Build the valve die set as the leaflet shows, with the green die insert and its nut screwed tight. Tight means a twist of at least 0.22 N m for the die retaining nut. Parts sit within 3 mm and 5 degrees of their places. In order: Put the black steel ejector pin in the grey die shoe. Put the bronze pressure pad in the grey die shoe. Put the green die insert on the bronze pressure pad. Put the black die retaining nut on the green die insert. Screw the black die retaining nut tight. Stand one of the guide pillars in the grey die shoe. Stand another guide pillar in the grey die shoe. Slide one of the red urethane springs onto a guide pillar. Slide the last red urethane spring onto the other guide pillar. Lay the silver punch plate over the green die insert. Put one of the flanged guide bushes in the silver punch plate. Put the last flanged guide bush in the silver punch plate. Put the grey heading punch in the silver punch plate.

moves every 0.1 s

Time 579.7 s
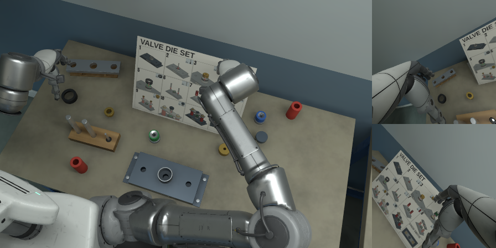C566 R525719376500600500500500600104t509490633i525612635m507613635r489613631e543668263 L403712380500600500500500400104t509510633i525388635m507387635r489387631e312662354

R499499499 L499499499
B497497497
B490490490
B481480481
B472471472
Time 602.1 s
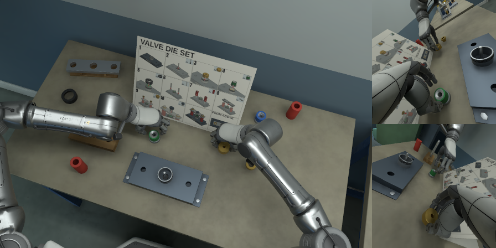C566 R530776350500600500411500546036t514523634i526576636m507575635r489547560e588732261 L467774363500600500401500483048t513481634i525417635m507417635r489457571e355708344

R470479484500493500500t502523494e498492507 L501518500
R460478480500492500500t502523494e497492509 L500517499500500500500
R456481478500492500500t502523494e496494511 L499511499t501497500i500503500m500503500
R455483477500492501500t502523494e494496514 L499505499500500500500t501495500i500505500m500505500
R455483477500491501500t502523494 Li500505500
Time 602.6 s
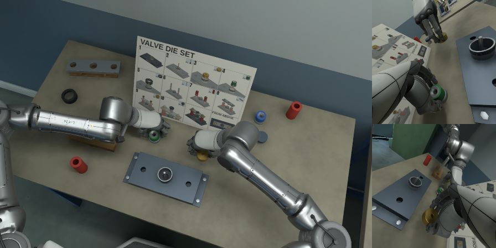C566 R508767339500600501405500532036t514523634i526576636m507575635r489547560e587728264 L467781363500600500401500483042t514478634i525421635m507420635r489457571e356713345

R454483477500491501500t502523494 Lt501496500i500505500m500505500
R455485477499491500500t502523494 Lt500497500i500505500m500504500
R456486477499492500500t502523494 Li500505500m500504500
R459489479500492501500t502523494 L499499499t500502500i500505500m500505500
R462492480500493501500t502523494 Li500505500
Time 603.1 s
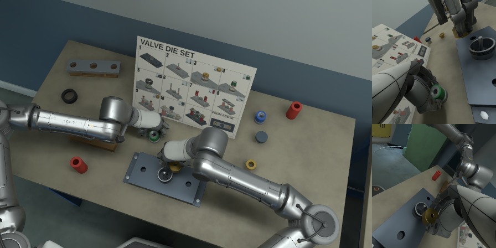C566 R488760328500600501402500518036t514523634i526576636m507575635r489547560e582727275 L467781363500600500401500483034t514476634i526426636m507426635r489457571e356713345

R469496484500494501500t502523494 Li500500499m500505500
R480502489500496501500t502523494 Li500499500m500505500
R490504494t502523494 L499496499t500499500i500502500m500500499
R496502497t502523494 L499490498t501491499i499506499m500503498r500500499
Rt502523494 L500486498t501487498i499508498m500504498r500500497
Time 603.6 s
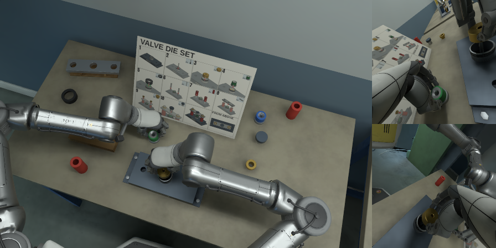C566 R478761323499600501401499512036t514523634i526576636m507575635r489547560e578729280 L467778363500600500401500483032t514477634i526429635m507429635r489457571e356712345

Rt502523494 L500484498t501489498
Rt502523494 L499487499t500492498r500500497
Rt502523494 Lt500497500i500502500m500503500r500500497
Rt502523494 L500498499t499497500i500502500m500503500r500500497
Rt502523494 Lt499504502i501498502m500499502r500500504
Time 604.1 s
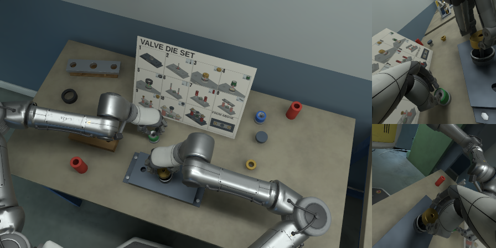C566 R478761323499600501401499512036t514523634i526576636m507575635r489547560e578729280 L467774363500600500401500483015t516466632i525436634m507435634r489457566e356709345

Rt502523494 Lt500501502i501500502m500502502
Rt502523494 Lt500499501i501501501m500503501
Rt502523494 Lt501496501i500505500m500505500
Rt502523494 Lt501495501i500506500m500506500
Rt502523494 Lt501496500i500505500m500505500
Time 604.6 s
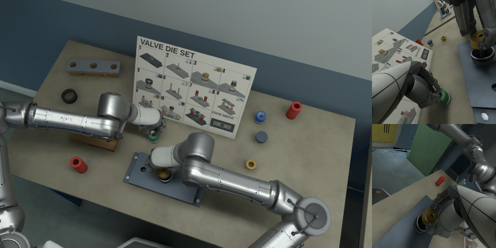C566 R478761323499600501401499512036t514523634i526576636m507575635r489547560e578729280 L467774363500600500401500483009t516464635i526439636m507440636r489457571e356709345

Rt502523494 Lt501494500i500506500m500505500
Rt502523494 Lt501494500i500505500m500505500
R500499499t502523494 L499497499t500501500i500494500m500493500
R500501500t502523494 L499495499t499507500i500486501m500489500
R500503500t502523494 L500495499t498511500i500486500m500485500
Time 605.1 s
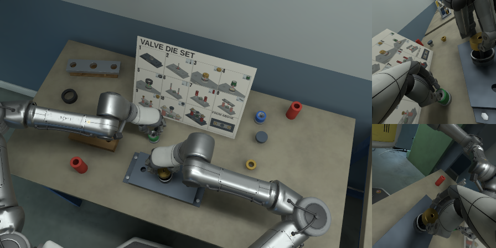C566 R478762324499600501401499512036t514523634i526576636m507575635r489547560e578730280 L467773363500600500401500483013t516464635i526434636m507435636r489457571e356708345

R499505499t502523494 L500497499t498511500i500488500m500487500
R500508499t502523494 Lt498511500i500490499m500488500
R500511499t502523494 Lt498511499i500489499m500489499
R500512499t502523494 Lt499509500i500491500m500492500
R500509499t502523494 Lm500495500
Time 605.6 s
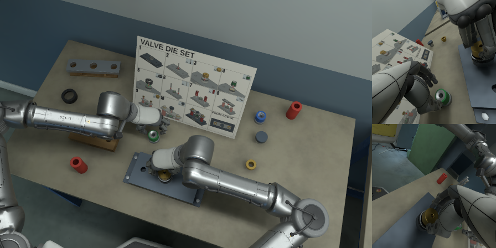C566 R478768324499600501401499512036t514523634i526576636m507575635r489547560e578733279 L467773363500600500401500483045t514480634i526418636m507418635r489457571e356708345

R500506499t502523494
R499503499t502522494 Lt500501500
R499502499t502522494
R499502499t502522494
R500501499t502522495
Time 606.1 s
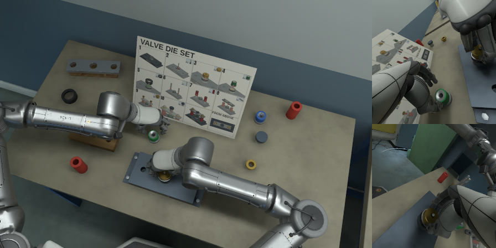C566 R478770324499600501401499512036t514523634i526576636m507575635r489547560e578735279 L467773363500600500401500483048t513481634i526417636m507417635r489457571e356708345

Rt502522495
Rt502522495
Rt502523494i499488497
Rt502523494
R499499499t501512498i499494499m500495498
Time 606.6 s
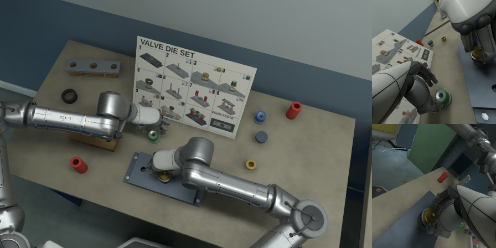C566 R478771324499600501401499512036t514523634i527576636m507575635r489547560e578735279 L467773363500600500401500483048t513481634i526417636m507417635r489457571e356708345

Rt500499500i499500500m500499500
Ri499501500m500501500
hold
Rt500501500i500501500m500502500
Rt500497500i500505500m500506500r500498504
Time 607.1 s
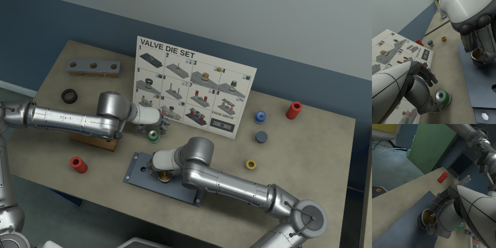C566 R478771324499600501401499512038t514522634i526577636m507576635r489547560e578735279 L467773363500600500401500483048t513481634i526417636m507417635r489457571e356708345

R500500499r500499505
Rt500498500r500499506
Rr500499506
hold
R500491499t500499500i500502500m500502500r500498504 L499503498
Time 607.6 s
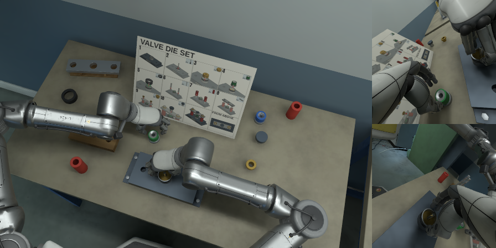C566 R478771324499600501401499512046t513519634i526581636m507582635r489545569e578735279 L467773363500600500401500483048t513481634i526417636m507417635r489457571e356708345

R500477499500501500500 L498512498
R508468501500504500500 L498517498
R523465504500509500500t500499500r500500501 L498517499
R537470507500512500500 L500511499t501495500i500505500m500504500
R546480509499514500500 Lt501494500i500506500m500505500
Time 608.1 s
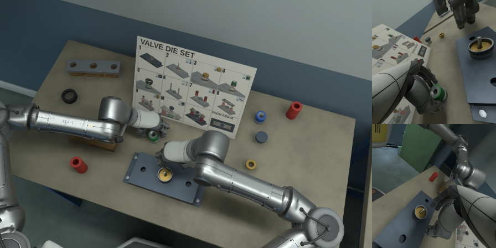C566 R490755326499600501404499526049t513518634i526583636m507583636r489543571e583725273 L466781363500600500401500483044t514479635i526420636m507419635r489457571e356713345

R550490511499514500500 Lt501494500i500507500m500505500
R552495512500514500500 Lt501495500i500507500m500505500
R552498512500513499500 Lt500500499i500507500m500505500
R552500512500513499500 Li500507500m500505500
R550500513500513499500 Li500502500m500505500
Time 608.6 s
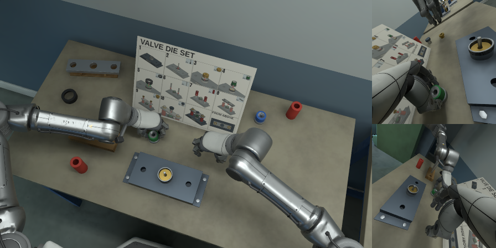C566 R516753333499600501412498548049t513518634i526583636m507583635r489543571e592720254 L466780363500600500401500483033t514477634i526428636m507426635r489457571e355713345

R550501515500513499500 Li499501499m500505500
R549501517500513499500e504494488 Li499503499m500501500
R548501520500513499500 Lt501492499i499508498m500503498r500500499
R548501522500514499500 Lt501485497i499511497m500506497r500500497
R547502523500514499500 Lt501484497
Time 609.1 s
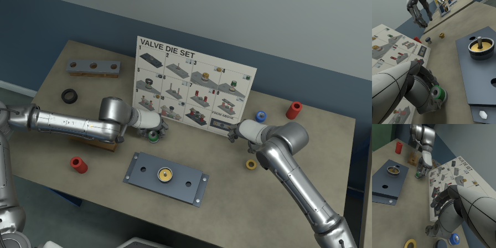C566 R546754345499600500429499570049t513518634i526583636m507583636r489543571e594718247 L467781363500600500401500483030t514476634i526430635m507429635r489456569e356713345

R545502525500513499500 L499496499t501485497r500500497
R544502527500513499500 L499490499t501485497i498509498r500500497
R542501529500513499500 L499485499t501484497i498510498m499506498r500500497
R541501531501514499500 L499483499t501482496i498511497m499507497r500500497
R539502533501514498500 L499486498t501480495i498512496m500508497r500499497
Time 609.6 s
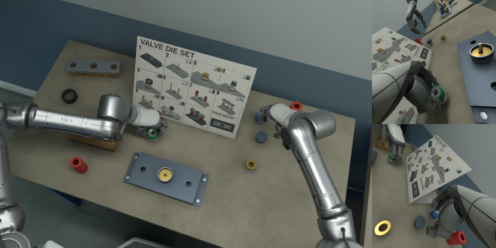C566 R570756361498600500448499586049t513518634i526583636m507583635r489543571e592720253 L466775363500600500401500483030t514476634i526430636m506429635r489456565e355710345

R539502535500513498500 L499491499t501479495i498513496m500508497r500499497
R537502535500513498500e487501533 Lt501479494r500499497
R536503535501513498500 Lt501479494
R535503534501512498500 Lt501479494r500499498
R533504532501512499500 Lt501479495
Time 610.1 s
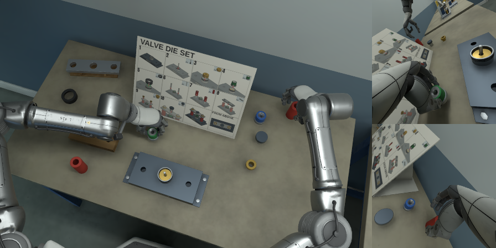C566 R591758379499600499469500595049t513518634i526583636m507583636r489543571e585721269 L467774363500600500401500483029t514475634i526430636m506429635r489455561e355709345

R527507527501510498500 Lt501479495r500498499
R521512521501508498500 Lt501479495
R513511514501505498500 Lt501479495
Lt501479495
R498500501 Lt501479494
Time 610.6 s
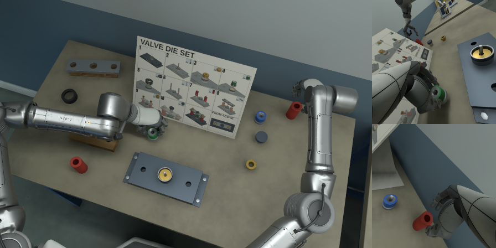C566 R600763388499600500479500598049t513518634i526583636m507583636r489543571e578722282 L467774363500600500401500483029t514475634i526430636m506429635r489453560e355709345

Lt501479494
Lt501479494
Lt500479495
R497498499500501500500 Lt500479495
R497498499 L499499500t500479495
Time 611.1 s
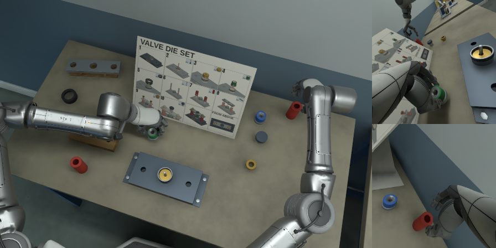C566 R600763388500600500480500598049t513518634i526583636m507583636r489543571e578722281 L467774363500600500401500483029t514475634i526430636m506429635r489453560e355709345

R497498499 Lt500479494
Lt500479494
Lt500479494
Lt500479495
L499496497t500479495
L503487486500501499500t500479495
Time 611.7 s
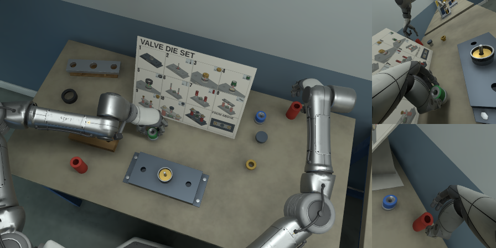C566 R600763388500600500480500598049t513518634i526583636m507583636r489543571e578722281 L467774363500600500401500483029t514475634i526430636m506429635r489453560e355709345

L507476474500502499500t500479495
L511472462500502500500t500479494e507483501
L513474453500503500500t500479494
L515477450499503500500t500479494
L514479451499503500500t500479495m500507498
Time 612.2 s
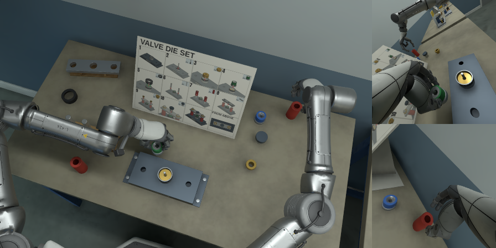C566 R600763388500600500480500598049t513518634i526583636m507583635r489543571e578722281 L473762342501600500401501487029t514475634i526430636m506429635r489453560e359703345

L513482455499503500500t500479495
L512486459499503500500t500479495
L508494470t499479494
L505501480t499479494
L501503491499501499500t499479494
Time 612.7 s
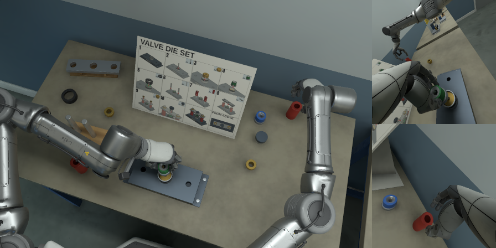C566 R600763388500600500480500598049t513518634i526583636m507583635r489543571e577722282 L479757324500600499400500491029t514475634i526430636m507429635r489453560e368701347

L499501497t499479494m500508497
Lt499479495
Lt499479495
Lt499479495
L498499498501500500500t499479494
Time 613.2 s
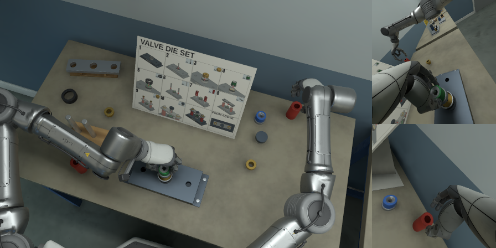C566 R599763388500600500480500598049t513518634i526583636m507583636r489543571e578722282 L479758324501600498400501492029t514475634i526430636m507429635r489453560e368702348

L497500498502500500500t499479494
L497502498t499479494
L498505498t499479494
L499510499t499479494
L499513499t499479494e500511502
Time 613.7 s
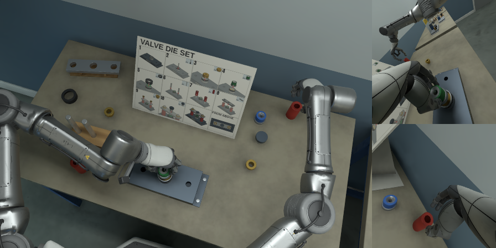C566 R600763388500600500480500598049t513518634i526583636m507583636r489543571e578722282 L479761323501600500400501492029t514475634i526430636m507429635r489453560e368705348

L499511499t499479494e502508501
L499507499t499479494e501507501
L499505499t499479494e499505501
L499503499t499479494
L499502499t499479494
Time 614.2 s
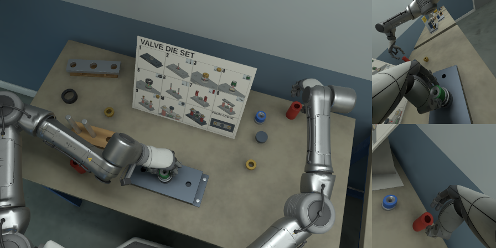C566 R599763388500600500480500598049t513518634i526583636m507583636r489543571e578722282 L479766323501600500400501492029t514475634i526430636m507429635r489453560e368709348

L499502499t499479494
L498501499t499479494
Lt498479495
Lt498479494
Lt498479494
L499500499t499484496i498510497m500506498
Lt499495499i499503499m500502499
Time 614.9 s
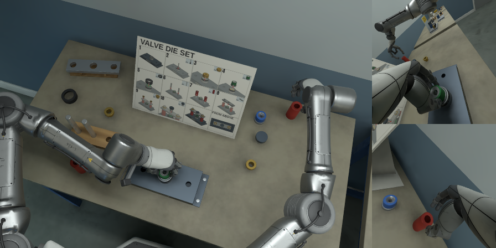C566 R599763388500600500480500598049t513518634i526583636m507583635r489543571e578722282 L479767323501600500400501492031t514476634i526430636m507429635r489453560e368710348

Lt500501500i500499500m500499500
hold
Li500499500m500499500
Lt500501500i500499500m500499500
Lt500502500i500497500m500497500
Lt499505500i500493500m500492500r500501503
Lt499504500i499492499m500493500r500503506
Lt500501500m500496500r500503507
L498497500m500499500r500502507
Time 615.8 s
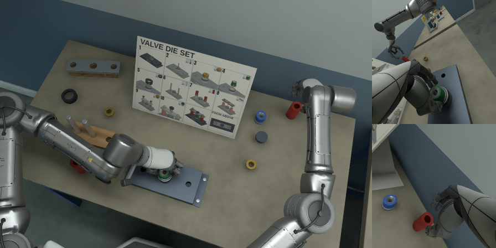C566 R600763388500600500480500598049t513518634i526583636m507583635r489543571e577722282 L479768323501600500400501492045t513482634i526420635m507420635r489456566e368710348

L496487502t500502500i500496500m500496500r500501505
L491478507t499506500i500493500m500493500
L479481518t498510500i500490500m500490500r500500502
L467489530t498510500i500490500m500490500
L461495537t499506500
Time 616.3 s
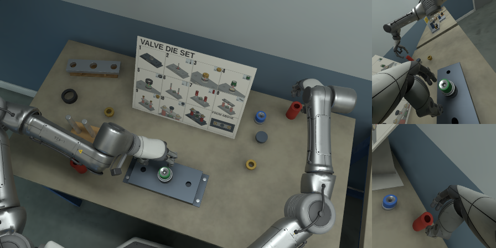C566 R600763388500600500480500598049t513518634i526583636m507583636r489543571e577722282 L471760331501600500400501492063t512490634i526410635m507410635r489457571e357702345

L461499538500499500500
L462501536e466491483
L461501536
L461501536
L461501537
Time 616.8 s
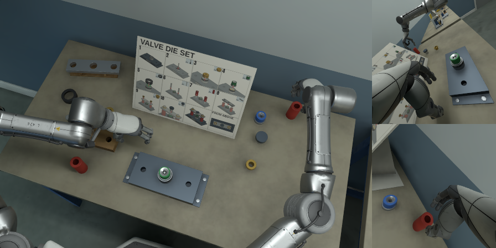C566 R600763388500600500480500598049t513518634i526583636m507583635r489543571e577722282 L450761352502600500400502491069t512492634i526407635m507407635r489457571e338698334

L462501537
L462502537
L461503536
L461503535e490502493
L460504534500499502500
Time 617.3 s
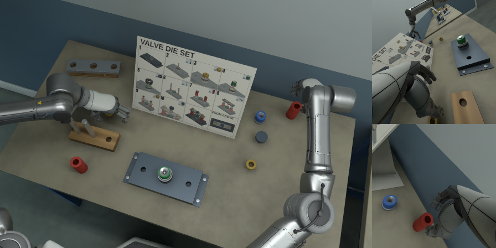C566 R599763388500600500480500598049t513518634i526583636m507583635r489543571e577722282 L429762372502600500400502491069t512492634i526407635m507407635r489457571e328699328

L460504534
L459505533
L459506532
L458507531
L458508529e500507501
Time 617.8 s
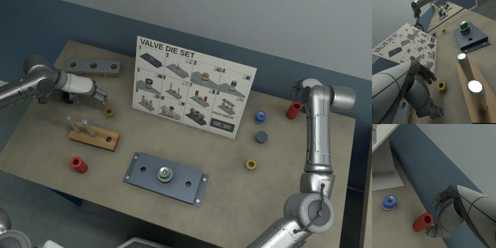C566 R599763388500600500480500598049t513518634i526583636m507583636r489543571e577722282 L407766390501600500400501490069t512492634i526407635m507407635r489457571e324703325

L458510528e502508503
L459511526e503510504
L461512524e505511506
L464514522
L471517518
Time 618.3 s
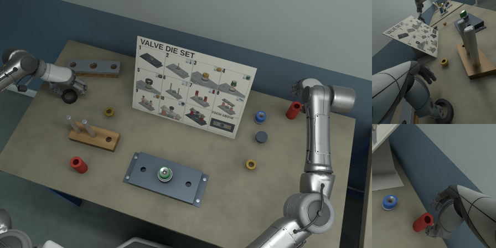C566 R599763388500600500480500598049t513518634i526583636m507583635r489543571e578722282 L387772403501600500400501490069t512492634i526407635m507407635r489457571e324708326

L479517513
L489510506
R500499498 L497503500
hold
hold
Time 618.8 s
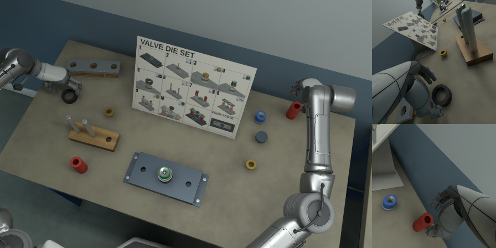C566 R599763388500600500480500598049t513518634i526583636m507583636r489543571e578722282 L379778408501600500400501490069t512492634i526407635m507407635r489457571e325711327

hold
hold
hold
L501498499
hold
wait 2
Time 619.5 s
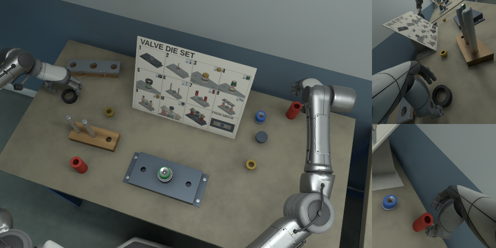C566 R599763388500600500480500598049t513518634i526583636m507583636r489543571e577722282 L379778408500600500400500490069t512492634i526407635m507407635r489457571e325711328

L500508498
L501516497
L501517498
L500513499
L500507498
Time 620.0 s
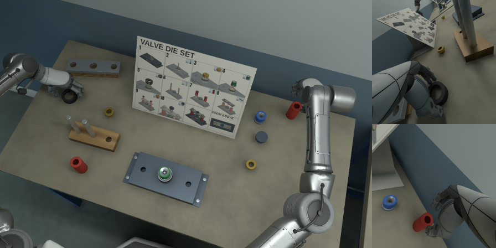C566 R599763388500600500480500598049t513518634i526583636m507583636r489543571e577722282 L379785408500600500400500490069t512492634i526407635m507407635r489457571e325715328

L500501498
hold
Lt501497500i500502500m500502500
Lt501494500i500506500m500505500
Lt501494500
Lt501495500i500505500m500505500
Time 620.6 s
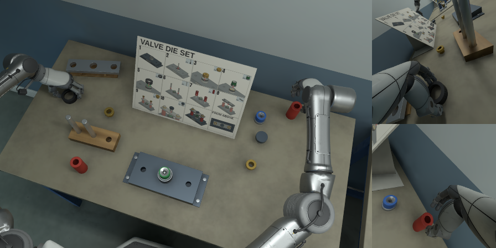C566 R599763388500600500480500598049t513518634i526583636m507583635r489543571e577722282 L379785407500600500400500490060t512487634i526411635m507411635r489457571e325715328

Lt501496500i500505500m500505500
Lt500501500i500505500m500505500
Li500501500m500505500
Lt500492500i500502500m500502500r500500499
Lt501482498i499505499m500504498r500500497
